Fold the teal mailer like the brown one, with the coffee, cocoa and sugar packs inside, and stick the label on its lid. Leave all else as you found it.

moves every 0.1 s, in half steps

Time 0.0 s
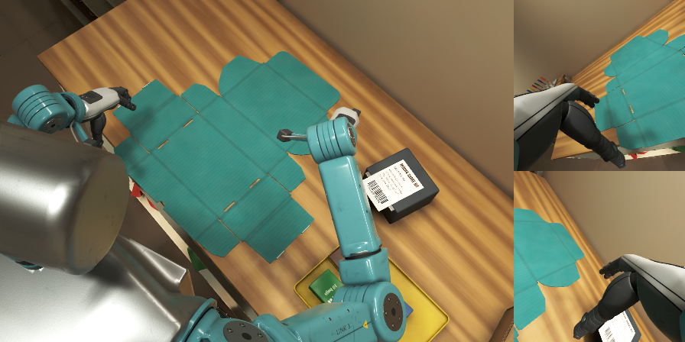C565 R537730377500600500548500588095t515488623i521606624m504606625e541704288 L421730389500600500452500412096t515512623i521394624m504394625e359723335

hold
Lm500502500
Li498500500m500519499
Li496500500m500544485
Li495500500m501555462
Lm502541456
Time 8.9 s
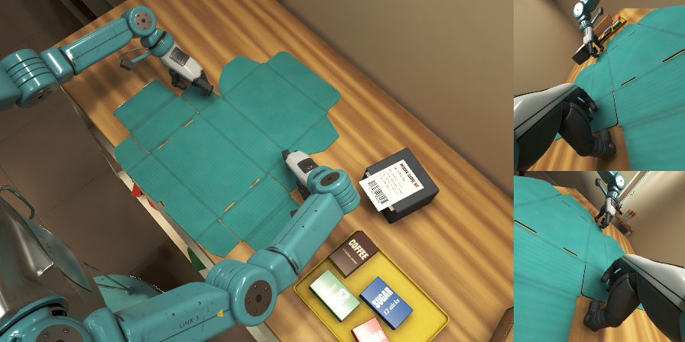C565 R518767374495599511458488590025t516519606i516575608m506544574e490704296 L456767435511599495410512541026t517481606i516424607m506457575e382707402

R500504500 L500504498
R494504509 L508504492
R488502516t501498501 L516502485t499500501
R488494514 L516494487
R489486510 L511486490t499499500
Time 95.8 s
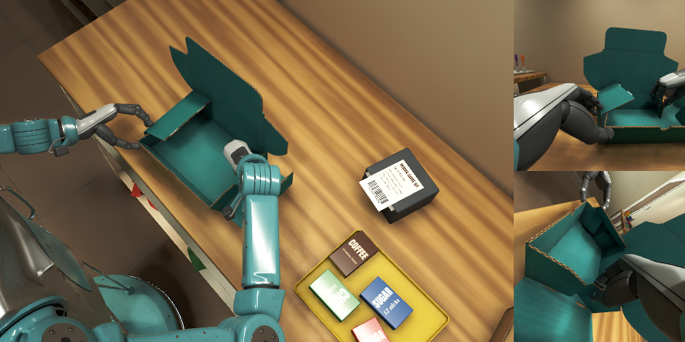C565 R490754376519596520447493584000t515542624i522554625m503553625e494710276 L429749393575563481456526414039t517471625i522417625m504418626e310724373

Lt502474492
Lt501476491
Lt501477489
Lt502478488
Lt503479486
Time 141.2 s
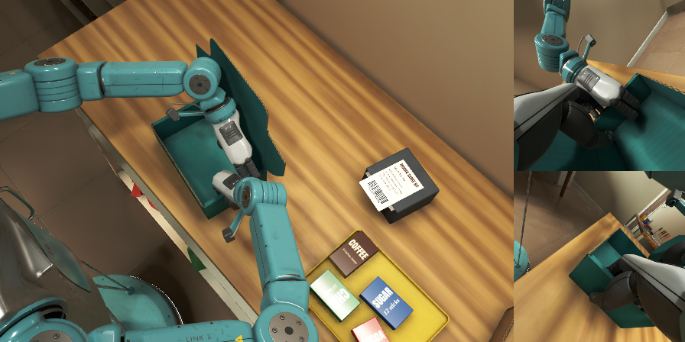C565 R481761358500600500439500579004t515539623i521559625m504558625e506689274 L488745371515599498449509586041t515481625i521424626m504426625e401698393

Rt500499500i500501500m500501500 L494526509m500496505
L496512507
Rt500499500i500502500m500502500 L496496507i500512498m500495504
Rt500498500i500502500m500502500 L491486510504496507500i499510498
Rt500497500i500503500m500504500 L486474513501492504500i500496501
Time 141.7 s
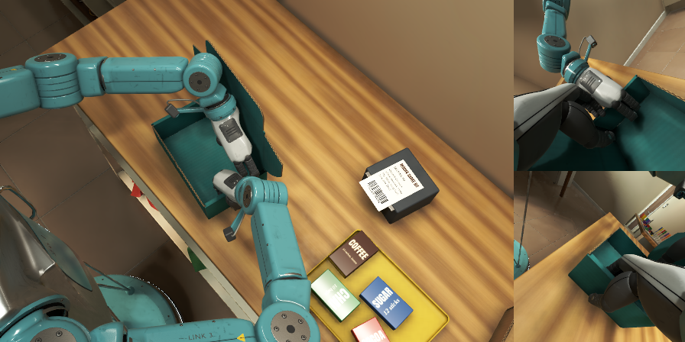C565 R481761358500600500439500579010t516536624i521562625m504561625e506689274 L487742373511599502447504585037t515481625i521436624m504421629e401696394

Rt499488500i500509500m500509500 L477470517500484502500i500491501m500502497
Rt500484500i500514500m500514500 L468476523497474503500i500491501m500504496
R498488500t500481500i500517500m500516500 L463486526495468505500
R499466498t500481500i500518500m500518500 L461488525493466502500
R501440496t500484500i500514500m500515500 L459488525491466502500
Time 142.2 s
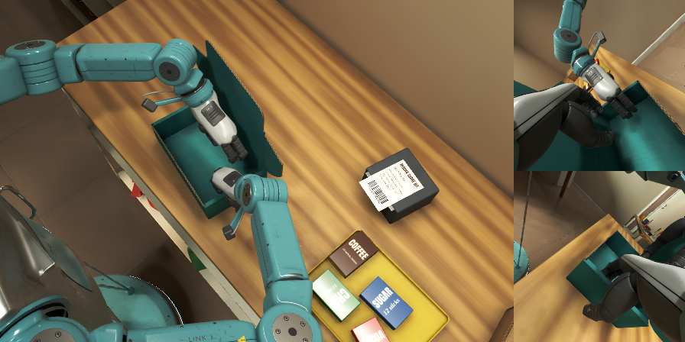C565 R481756358500600500439500579055t515512624i521584625m504583625e506687273 L478737379509600500427506568040t515481625i521426625m504425625e390699403

R499424498 L458488527491464502500e442506533
R502420490 L458490529493464502500
R510422478500498498500 L455488530493466502500
R527436459503500497500 L447486540494470500500
R543458445506500493500e507470432 L437486554495472495500
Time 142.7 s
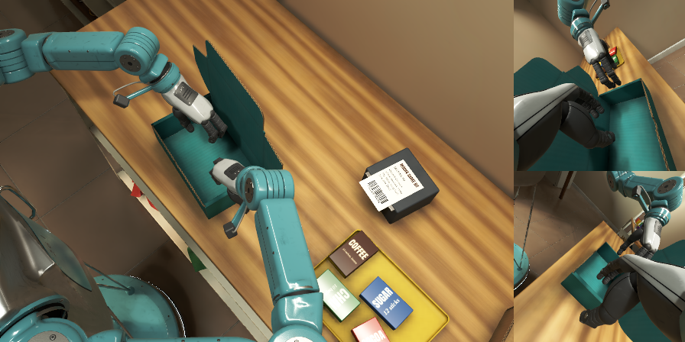C565 R485736351503600502439500579068t515505624i521589625m504589625e509678265 L465733388509600497410509543040t515481625i521426625m504425625e373700411

R565480444508500492500e501478430 L428484567496474493500
R584494453509498490500 L422484571498476491500
R598500463507500489500 L424482572498478491500
R601502467507500489500 L422484571496478491500
R602502470507500489500 L422484573496478491500
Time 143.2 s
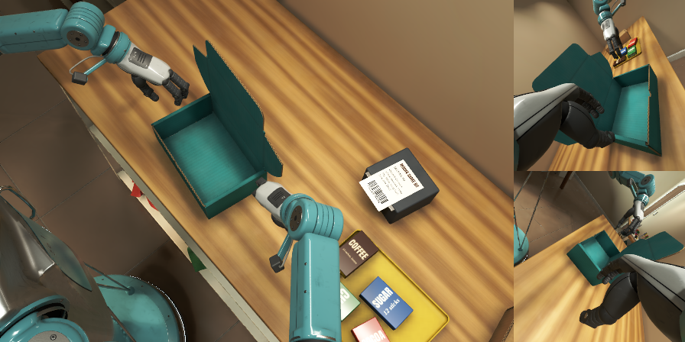C565 R509735340512599509439500579068t515505624i521589625m504589625e508675250 L445728407518598497404519521040t515481625i521426625m504425625e346698417

R601502467509500490500 L422484573498476491500
R601502467509500488500 L424482574498476491500
R603502468509500488500 L424482572496478491500
R598508471507500489500e500500500 L443488554498484493500
R594516472507500489500e502502509 L473496526
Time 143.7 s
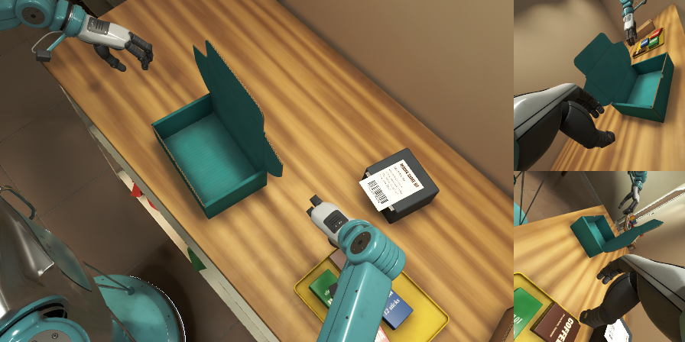C565 R533735333520597516438499579068t515505624i521589625m504589625e508676247 L428724424526597498404526504040t515481625i521426625m504425625e323690415

R581536475504500491500 L495500505500498500500
R563564481
R538560489500500498500
R516532496
hold
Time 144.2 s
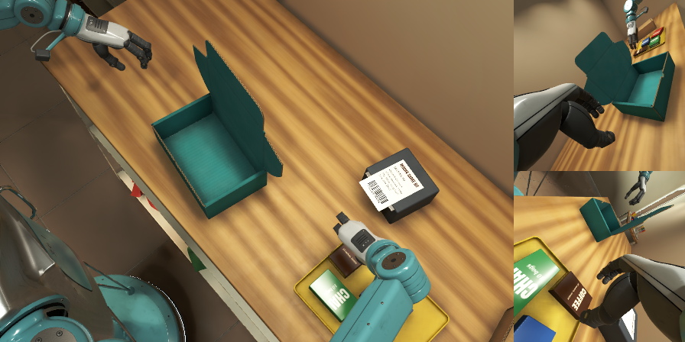C565 R547746328523595519438500579068t515505624i521589625m504589625e508681252 L428724424526597499403526503040t515481625i521426625m504425625e322690415

L500500500
hold
R503512503495500505500
R505530505488502516500
R502542507484502521500
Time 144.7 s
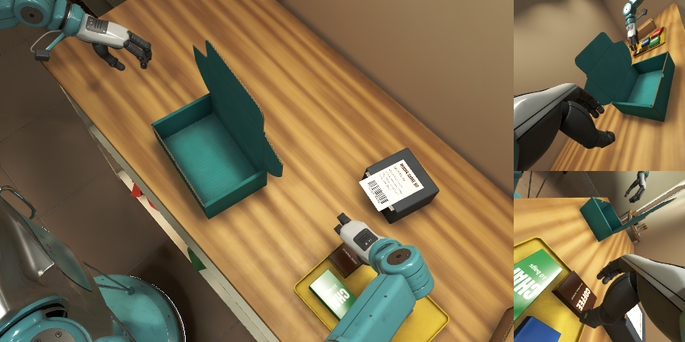C565 R548750329517598513439500579068t515505624i521589625m504589625e508683257 L428724424526597499403526503040t515481625i521426625m504425625e322690415

R503544505485502517500
R501542502
R500538500497500503500
R500528500
hold
